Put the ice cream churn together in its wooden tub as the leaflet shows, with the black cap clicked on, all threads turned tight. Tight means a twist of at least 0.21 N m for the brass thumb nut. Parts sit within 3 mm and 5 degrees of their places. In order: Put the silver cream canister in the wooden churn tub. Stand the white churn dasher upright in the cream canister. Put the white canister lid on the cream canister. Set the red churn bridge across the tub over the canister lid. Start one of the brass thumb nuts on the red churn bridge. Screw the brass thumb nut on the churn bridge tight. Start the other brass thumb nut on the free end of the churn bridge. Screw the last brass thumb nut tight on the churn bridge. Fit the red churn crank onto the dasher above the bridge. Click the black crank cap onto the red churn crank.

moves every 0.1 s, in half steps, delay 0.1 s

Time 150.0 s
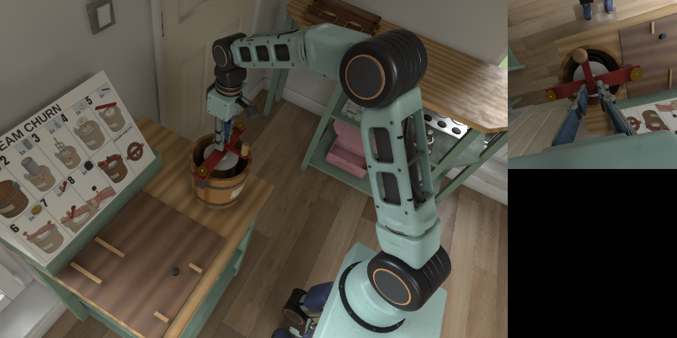C552 R506679409501600499452500412021e556568351

R500512500
R500510500
R500510500
R500510500
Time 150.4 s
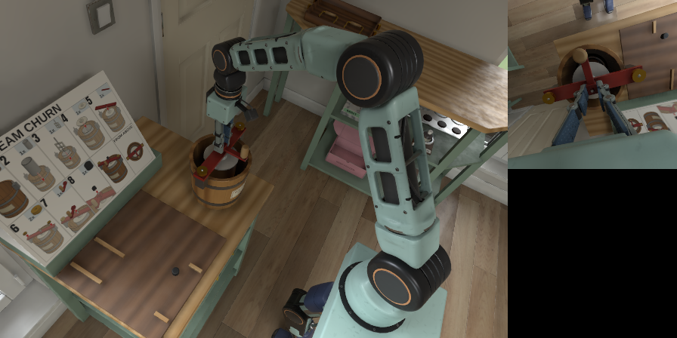C552 R506681409501600499452500412021e555568352

R500510500
R500500500
hold
hold
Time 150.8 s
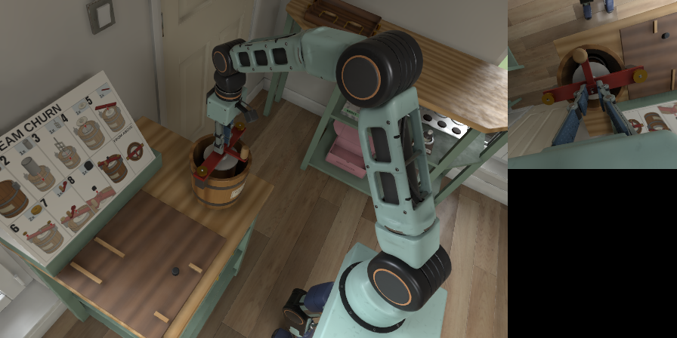C552 R506682410501600499452500412021e555569352

hold
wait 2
R500500500500500500515
R499500499
hold
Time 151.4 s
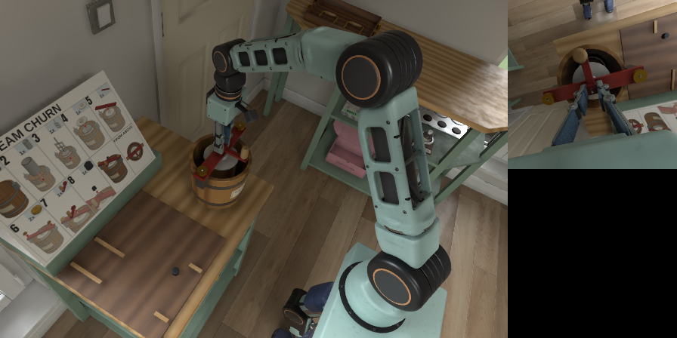C552 R506682409501600499452500412021e555569352

hold
hold
hold
R500478500501500501500
R500454497
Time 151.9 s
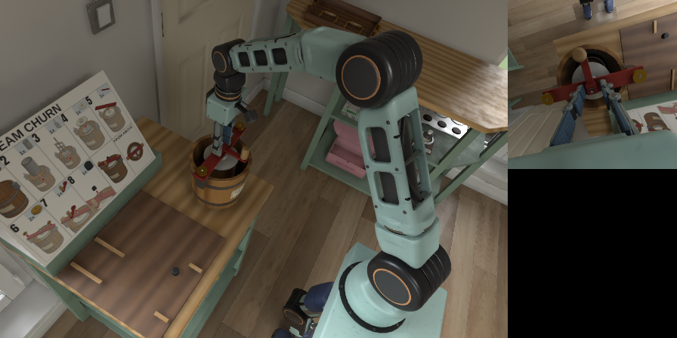C552 R506682409501600499452500412036e555569352

R495440480501494501500
R488444459500488500500
R479466432500484500500
R471490409500484500500
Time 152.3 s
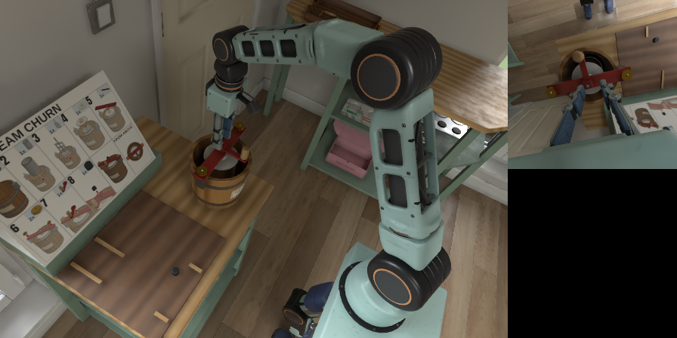C552 R505671405500600500456500410036e559564346

R467506399500484500500
R467510399499484499500
R470510402499484499500
R468512400500484500500
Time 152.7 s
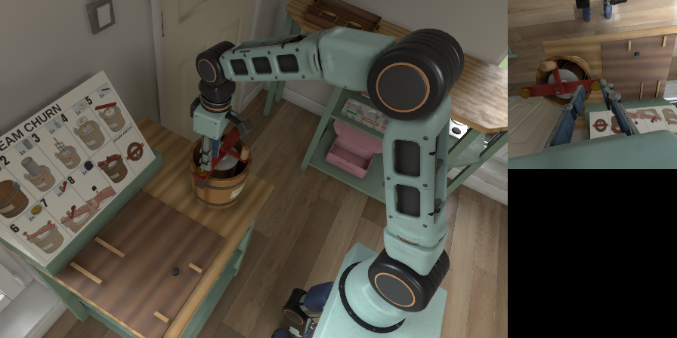C552 R499670387500600500466500406036e559559337

R470518399499484501500
R470524402499484501500
R470536407500482500500
R472546410499480499500
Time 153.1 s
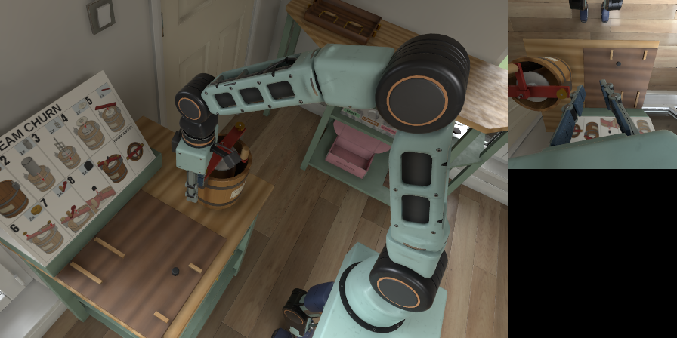C552 R491675363500600500479500402036e558557330

R474562417497480500500
R476572429499480501500
R480584442500480500500
R484592454500480500500
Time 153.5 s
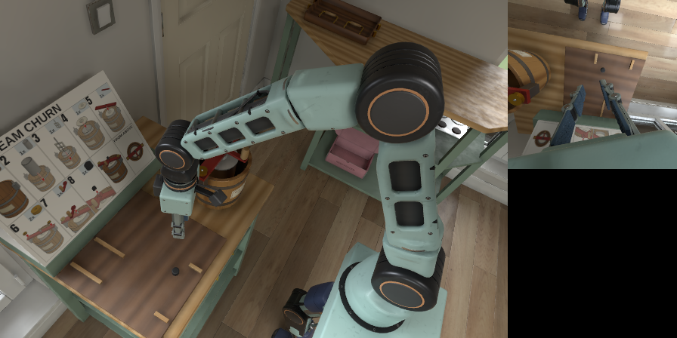C552 R485687345500600500494500400036e550560328

R489600469499482501500
R493598479500482503500
R497590489500486503500
R499574496499488501500
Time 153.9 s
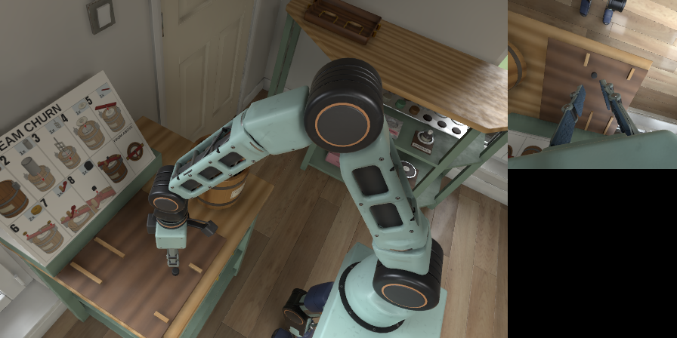C552 R483709337500600500508500400036e537570330

R500550500500492500500
R499530501501496501500
R500514500
R500506500
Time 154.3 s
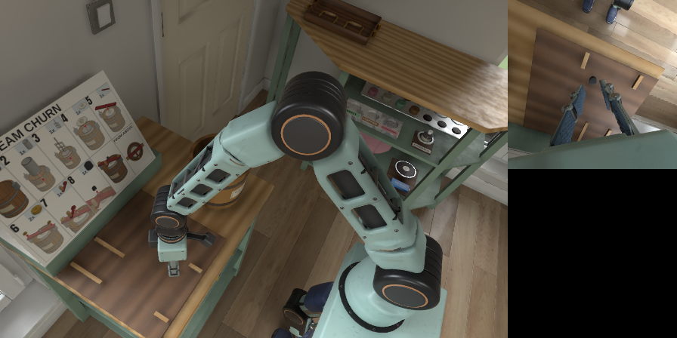C552 R482721337500600500515500401036e530577332

R500502500
hold
hold
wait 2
R504522499499498499496
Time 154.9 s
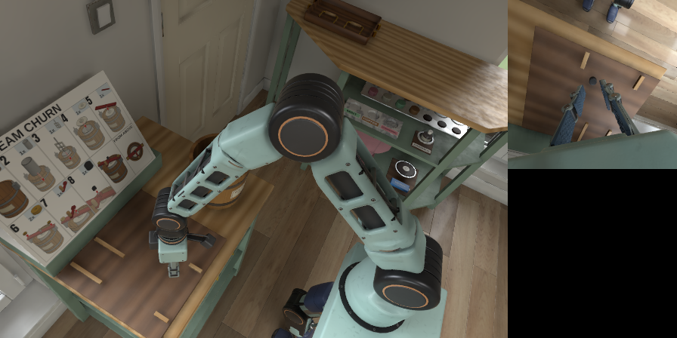C552 R482722337500600500515501401036e529577332

R506542497499498499494
R504548499
R501538499
R501522499
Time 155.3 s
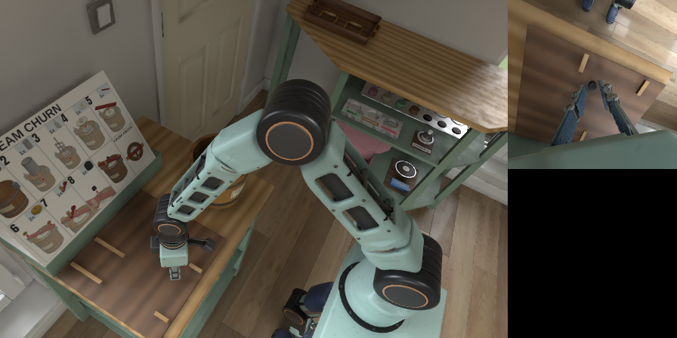C552 R483729336500600500516500401030e526582333

hold
hold
R500500500500500500478
hold
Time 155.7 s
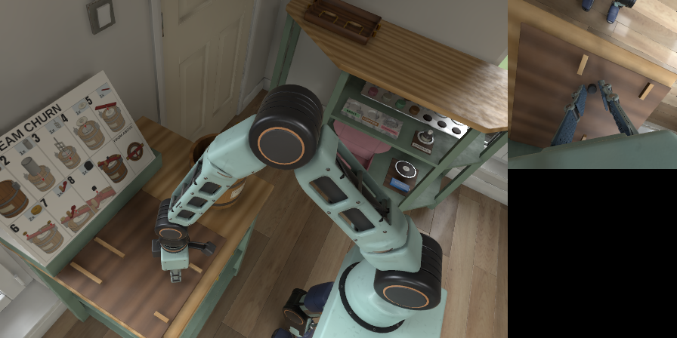C552 R483731336500600500516500401030e524583333

hold
hold
hold
hold
